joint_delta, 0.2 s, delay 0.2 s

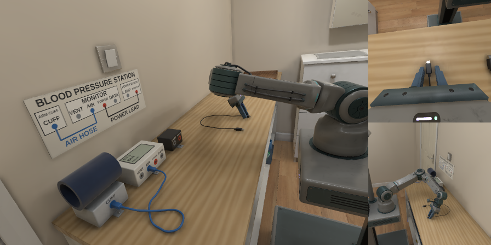R joints -23 74 -83 105 51 85 105, 415 -222 815, -43 1 -90, 2 100 0, 27. Torso joints 419. Base. Camera 220 728 1210, 48 -79 -39, -88 -46 -14

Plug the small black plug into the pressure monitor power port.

R497492491493488502484473 B500500500
